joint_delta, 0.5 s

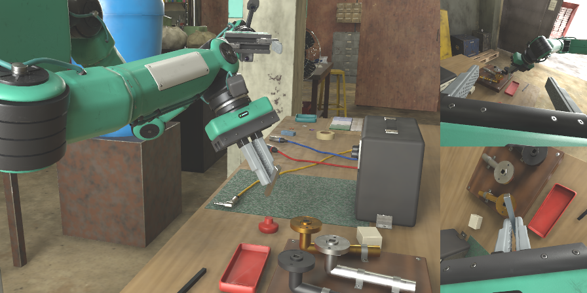R joints 74 8 -84 94 -140 96 -56, 626 65 155, 54 -9 -84, -60 -74 -30, 7. L joints 1 41 34 117 -63 76 -42, 474 382 341, 49 -87 -7, -87 -49 4, 110. Torso joints 713. Camera 863 -650 407, -40 88 -26, 91 41 0

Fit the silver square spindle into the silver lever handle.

R568518388507408434413493
